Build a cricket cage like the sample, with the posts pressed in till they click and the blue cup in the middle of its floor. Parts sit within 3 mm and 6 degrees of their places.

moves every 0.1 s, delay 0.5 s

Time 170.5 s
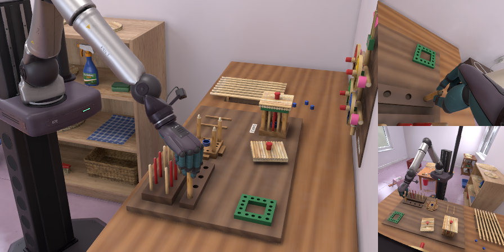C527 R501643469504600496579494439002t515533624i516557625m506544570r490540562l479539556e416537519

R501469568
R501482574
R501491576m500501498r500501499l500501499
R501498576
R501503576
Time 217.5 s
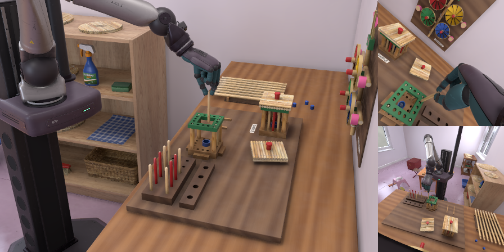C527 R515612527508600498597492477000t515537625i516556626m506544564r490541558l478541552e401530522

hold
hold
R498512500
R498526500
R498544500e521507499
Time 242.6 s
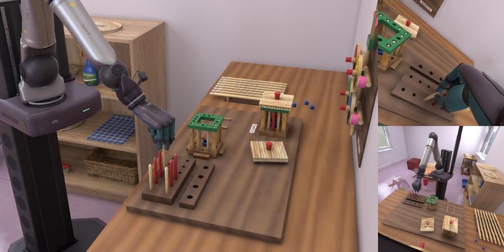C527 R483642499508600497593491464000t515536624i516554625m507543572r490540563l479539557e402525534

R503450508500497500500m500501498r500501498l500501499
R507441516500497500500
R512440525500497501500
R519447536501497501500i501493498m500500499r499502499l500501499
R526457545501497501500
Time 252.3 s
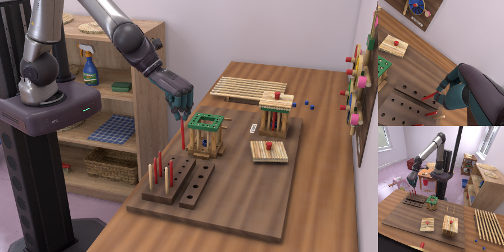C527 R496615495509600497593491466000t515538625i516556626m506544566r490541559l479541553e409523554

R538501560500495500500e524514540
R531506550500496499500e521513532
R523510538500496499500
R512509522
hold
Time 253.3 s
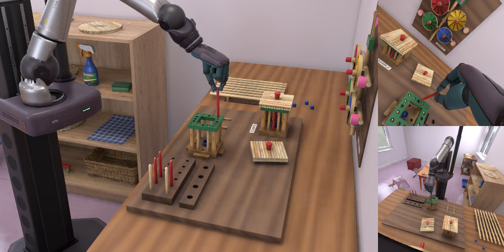C527 R522612533508600497597491477000t515538625i516556626m506545565r490541557l478542552e418528576

R498504500500500504500e508506508
R498505500e509507510
R498506500e508506510
R498506500
R498506500
hold
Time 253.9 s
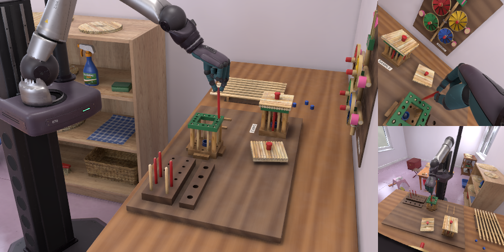C527 R522612534508600498597491478000t515538625i516556626m506545565r490541557l478542552e418528576

hold
hold
hold
R499512499
R499526499
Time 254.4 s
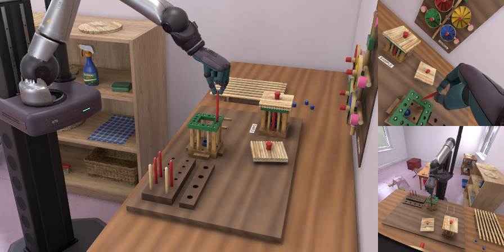C527 R522615534505600498597495478000t515538625i516556626m506545565r490541557l478542552e421530579

R499544499
R499553499
R499551500
R498542500e517508483
R498527499e511505487
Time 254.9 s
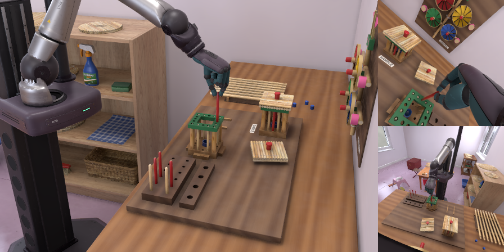C527 R522616534505600498597495478000t515538625i516556626m506545565r490541557l478542552e421530579

Rt502506498i501495498r500501500e506502491
Rt500502499i500498499
Rt500499500i500501500r500499500
Rt500497500i500503500r500499500
Rt500495500i499505500
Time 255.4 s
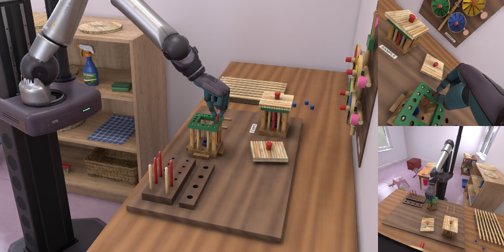C527 R522635534505600498597495478000t515538625i516556626m506545565r490541557l478542552e429533574

Rt500493500i499505500m500500502r500500503l500499502
Rt500494500i499503500m500499506r500500504l500498505
Rt500498500m500499505r500499503
R499498500m500501504r500500502l500500503
R499493500i500499500m500500502r500500502l500500502
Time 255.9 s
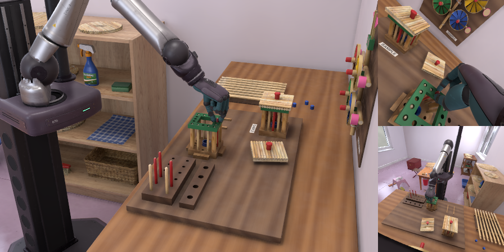C527 R522637534505600498597495478001t515536624i516559625m506545565r490541558l478542552e430534572

R498487499m500500502
R493482495500501500500t500501500m500500502r500500502
R486480488500502500500m500500502r500500502l501500501
R475483475500504499500
R464487464500505499500m500499501r500500502
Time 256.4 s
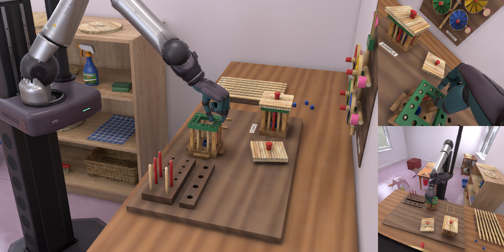C527 R522638534505600498597495478008t515531624i515563626m507544570r490540562l478540557e430534572

R456492455500506499500m500499501l500499501e474483474
R452495452500507499500
R451498451500507499500
R450499450500507499500
R450500450500507499500
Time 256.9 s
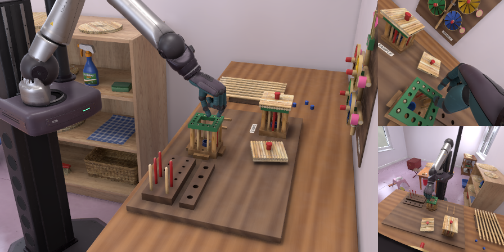C527 R518631530505600497597494475006t515532624i515562626m507544573r490541565l479540559e426532573

R450501450500507499500
R451504451500507499500
R453508453500506499500
R461514461500506499500
R471518471
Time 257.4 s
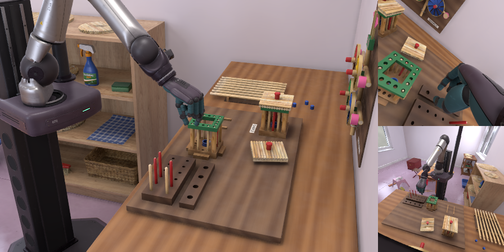C527 R500630511506600497594493467006t515532624i515562626m507543574r490541566l479539560e417526563

R483515484
R491509492
R495504497499501500500
hold
R498500500
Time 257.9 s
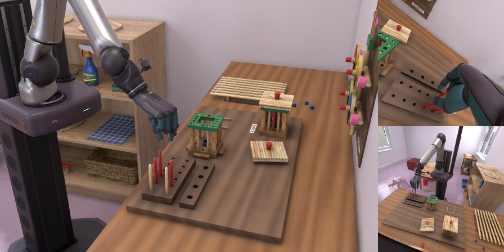C527 R483633494508600497591492459006t515532624i515562626m507543574r490541566l479539560e411524555

hold
R500500500
R500505501
R500511501
R499515500
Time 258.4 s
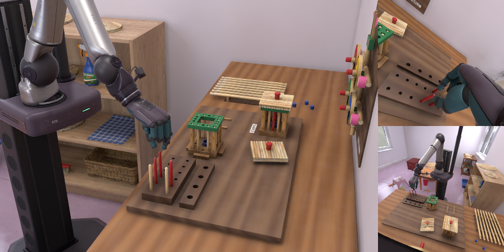C527 R480636491508600496590491457006t515532624i515562626m507543574r490541566l479539560e413525552

R498515500
R498511500
hold
hold
hold
hold
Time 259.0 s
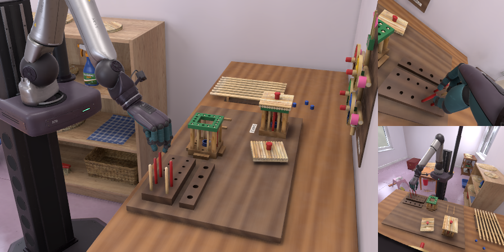C527 R480639491508600496590491457006t515532624i515562626m507543574r490541566l479539560e415525551

Rt500505500i500495500
hold
Rt500505500i501494500
Rt500505500i501494500
Rt500501500i500496500
Rt501504498i501495498m500500499r500500499l500500499
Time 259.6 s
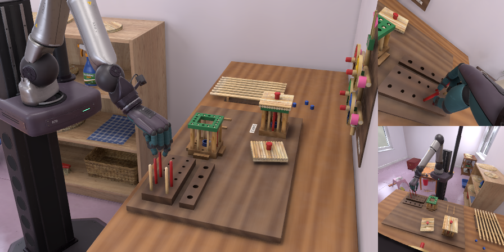C527 R480642491508600496590491457006t515532624i515562626m507543574r490541566l479539560e417526550

R499497500t501507497i501492496m500500497r500500497l501500497
R499485500t501508497i501494497
R499469500t501509498i501493498m500500497r500500497l501501497
R502450503500497499500i501492498m500500497r500500497l501500497
R505437507500495500500m500500497l500500498
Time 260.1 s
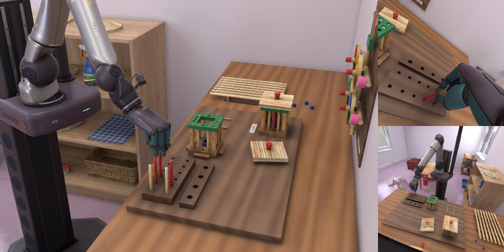C527 R480642491508600496590491457000t515536625i516556627m507543574r490541566l479539560e417526550

R511432516501494500500m500500497r499500497l500500498
R518435525500493501500
R527447536500493501500m500500497r500501498l500501498
R535460546500493500500
R541475554500493500500
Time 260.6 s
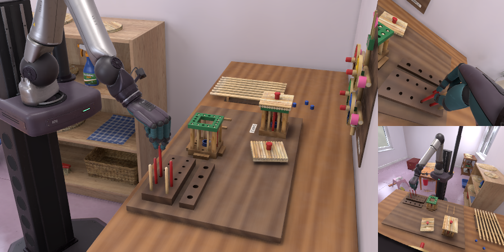C527 R481635491508600496590491458000t515537624i516556626m507543570r491541562l479539556e411524552

R545486558500493500500m500501499r499501499l500501499
R547495560500493500500
R546501559501493500500e524508523
R538506550501494500500e526509524
R528510538
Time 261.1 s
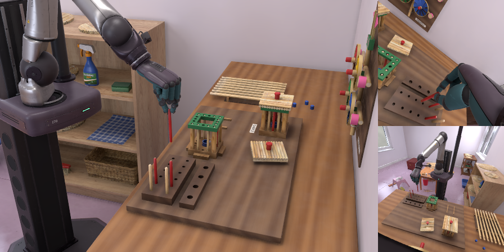C527 R489612501508600497594491467000t515537625i516555626m507544566r490541559l479540553e400520561

R516509523500497499500
R508506511
hold
hold
hold
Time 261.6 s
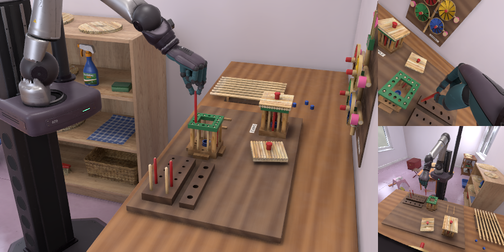C527 R506610523508600498597492475000t515537625i516555626m507545565r490542558l478541552e406522568

R498499500
R498499500
R498501500500500501500
R498503501499500502500
R499505501
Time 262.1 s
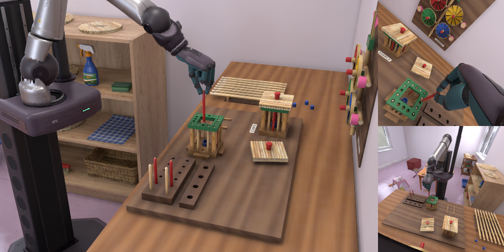C527 R511612529509600498597491478000t515537625i516555626m507545565r490542558l478541552e410524571

R499506500
R499506499
R498506499
R498505500
hold
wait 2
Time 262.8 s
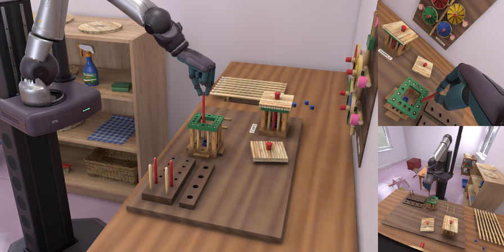C527 R511614529507600497597493478000t515537625i516555626m507545565r490542558l478541552e411524571

hold
R499511500
R499525500
R499543500
R499554499
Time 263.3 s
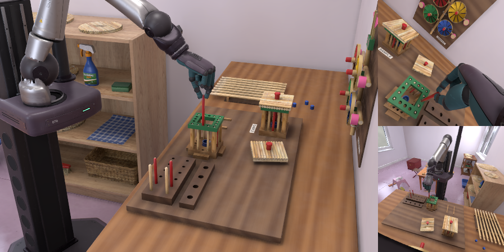C527 R511616529507600497597493478000t515537625i516555626m507545565r490542558l478541552e412524571

R498552499
R498543499
R497527500
Rt502506498i501494498
Rt500502499i500498499
Rt500499500i500501500
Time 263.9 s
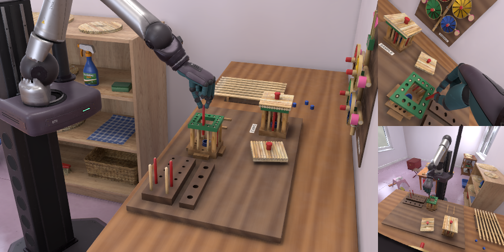C527 R511626529507600497597493478000t515537625i516555626m507545565r490542558l478541552e417526568

Rt500497500i500503500
Rt500494500i499505500
Rt500493500i499506499m500498503r500500502l500499503
Rt500492501m500498504l500499504
Rt501493501i500502500m500500503r500499506l500499502
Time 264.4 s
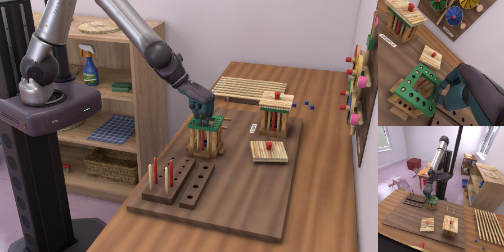C527 R511637529507600497597493478000t515537624i516556626m507545565r490542558l478541552e421528562

R499499500t501494501m500500502l500500502
R499494500t501494501i500499500m500500502r500499504
R498488498l501500502
R495482491500501500500m499500502r500500502
R490479481500503500500t500502500m499500502l501500502
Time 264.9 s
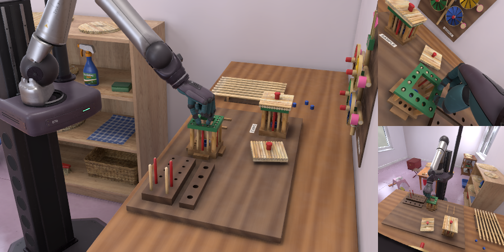C527 R511637529507600497597493478005t515533624i515562625m507543567r490542559l478540555e421528562

R482482465500506500500t499504500m500500502e488494494
R476487450500508499500t499504500m500500502e488494484
R471492438500509499500m500500502l500499501
R468496433500509499500m500501502
R467498432500509499500
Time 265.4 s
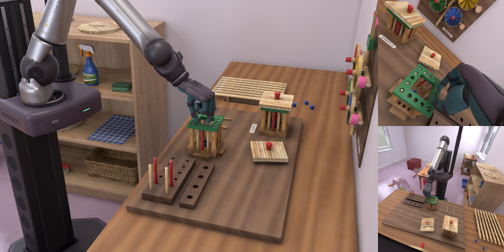C527 R511635528507600497597493478011t516527625i515563625m507543570r490540565l478540557e420527564

R467500432500509499500
R467503432500510499500
R469507435500509499500
R473513446500508499500
R480518460500506500500
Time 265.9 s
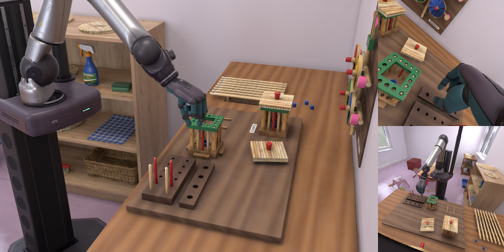C527 R503630510507600497595492469007t515531625i515563625m506543573r490541566l478539559e416526559

R487516476500504500500
hold
hold
hold
hold
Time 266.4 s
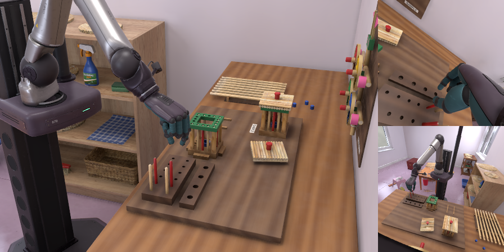C527 R491632485508600496590491458007t515531625i515562625m506544574r490541566l478539559e418527549

hold
hold
hold
hold
R500499500
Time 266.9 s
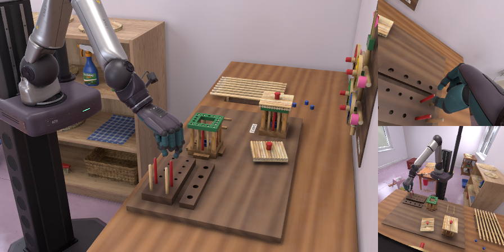C527 R488636479507600496589491454007t515531625i515562625m506544574r490541566l478539559e420528545

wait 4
R498506500
R498512500e501503490
R497516500
R498515500
R498510500
R499506501
hold
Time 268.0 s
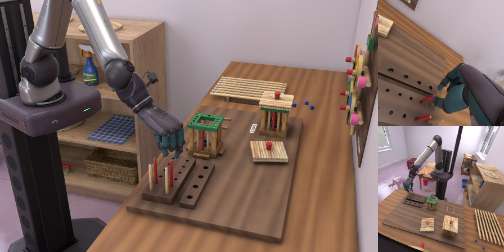C527 R488636479507600496589491454007t515531625i515562625m506544574r490541566l478539559e420529545

hold
hold
Rt500506499i500495500
hold
Rt500505500i500495500
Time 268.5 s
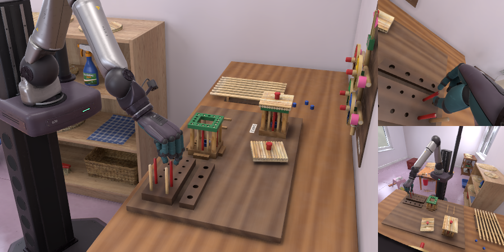C527 R488641479507600496589491454007t515531625i515562625m506544574r490541566l478539559e421530541

Rt500504500i501495500
Rt500504500i501495500
Rt500502499i500497499
Rt501506498i501493497m500500497r500500497l501501498
Rt501507497
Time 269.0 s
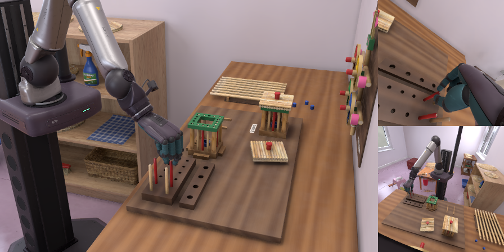C527 R488642479507600496589491454000t515536624i516558626m506544574r490541566l478539559e421530541

R498497500t501508498i501493498m500500497r500500497l501501497
R499487500m500500497r500500497
R499473500m500500497l500500498
R500456502500498500500m500500497r500500497l500500498
R501444506500497500500
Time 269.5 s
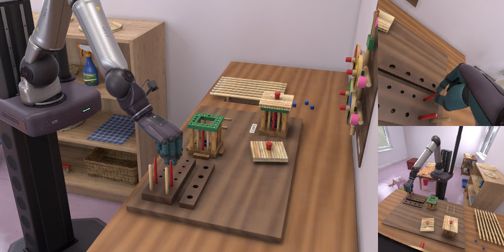C527 R488642479507600496589491454000t515537624i516556625m506544572r490541565l479539558e421530541

R503438515500495500500i501492497m500500497r500501497l500501498
R505439525500494500500
R508446537500494500500
R511455547500494500500
R514468557501494500500
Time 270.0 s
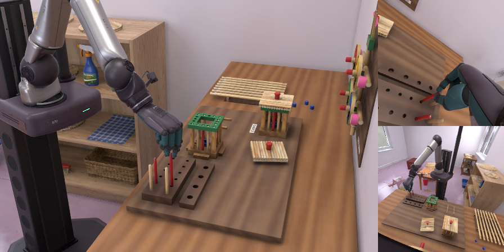C527 R488634480508600496589491455000t515537624i516556626m507544568r490541560l479540555e419528544

R516479562501494500500
R517488566500493500500
R517494567500493500500
R517498568500493500500e489498520
R517500568501494500500e495500525
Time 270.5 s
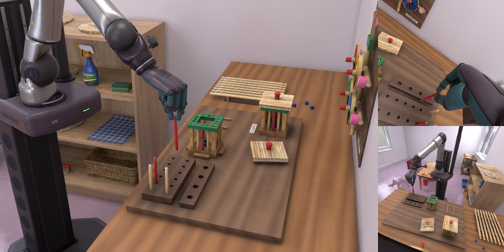C527 R492613491508600496592491462000t515537625i516555625m507544565r490541558l478541553e408523556

R518501568501494500500e501503532
R517503565500494500500e504505536
R514507554500495500500e507506533
R509510540500496500500e508506527
R505509524e506505517
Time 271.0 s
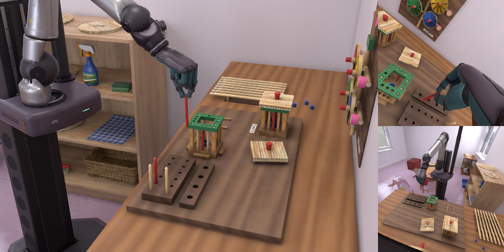C527 R499609516508600497595491470000t515537625i516555625m507544565r490541558l478541553e400521564

Re504503509
R500502504500499499500
R499500501
hold
hold
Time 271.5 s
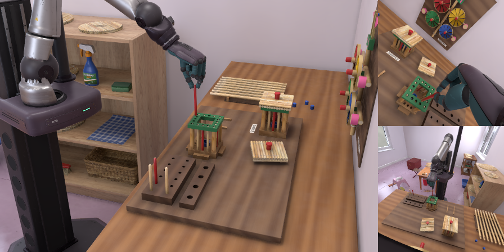C527 R505611538508600498597492476000t515537625i516555625m507544565r490541558l478541553e402522576

R499501500501500502500
R499503499501500504500e510505511
R499505499501500504500e512506513
R499506500e510506512
R499506500
R498506500
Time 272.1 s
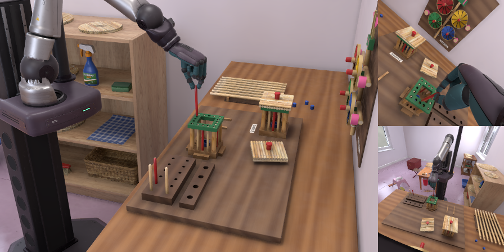C527 R506612540509600498597491478000t515537625i516555625m507544565r490541558l478541553e403523578

Rt502508497i501494498m500501499r500501499l500500499
hold
hold
hold
R499512499
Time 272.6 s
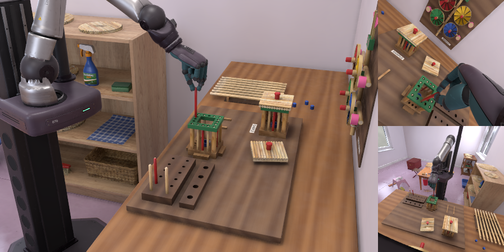C527 R506614540505600499597495477000t515537625i516555625m507544565r490541558l478541553e406524581

R499526499
R499544499
R499554499
R498553499
R497543499e523504478
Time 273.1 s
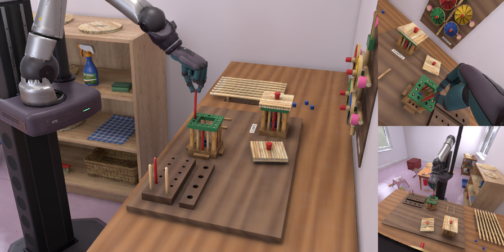C527 R505615540505600499597495478000t515538624i516556626m507545565r490542557l478541552e406525581

R497527499e514502483
Rt501506498i501494498e507501489
R498505500t500502500i500498500
Rt500499500i500501500
Rt500497500i500503500
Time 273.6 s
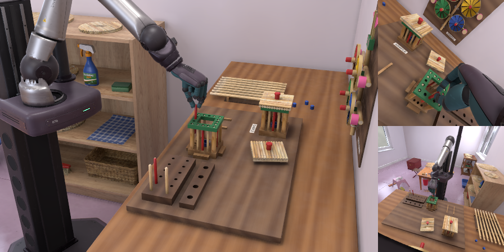C527 R506630540505600499597495478000t515538624i516556626m507545565r490542557l478541552e414527577

Rt500495500i499505500
Ri499504500
hold
hold
R499498500i500501500m500500502r500499502l501499502
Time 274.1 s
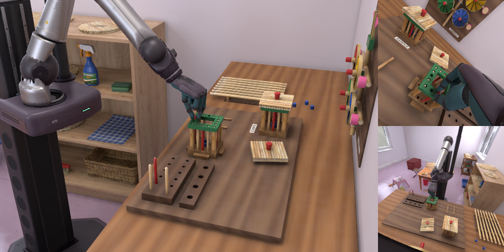C527 R505637540505600499597495478000t515537624i516557626m507545565r490542557l478541552e418527573

R499493500r500497504l501499504
R498487499m500498505r500498506l500499503
R495482492500501500500m500499504
R490480483500503500500r500501503l500500502
R483483467500505500500m500500502r500500502
